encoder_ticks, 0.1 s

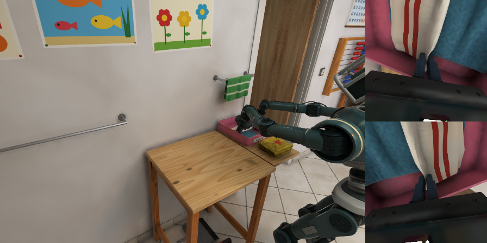R joints 77 8 -77 43 63 -74 -54, 672 -109 51, 29 -2 -96, 96 0 29, 5. L joints 76 1 -75 37 60 -73 -54, 672 55 51, 31 -1 -95, -95 1 -31, 7. Torso joints 413. Base. Camera -218 1126 762, 76 -49 -43, -54 -84 1
2919,2144,1166,2539,2763,1206,1429,5,2914,2058,1192,2474,2731,1221,1437,7,413,0,0,2048

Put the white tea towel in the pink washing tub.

2920,2142,1168,2534,2767,1201,1425,22,2913,2059,1193,2475,2733,1216,1437,21,413,0,0,2048
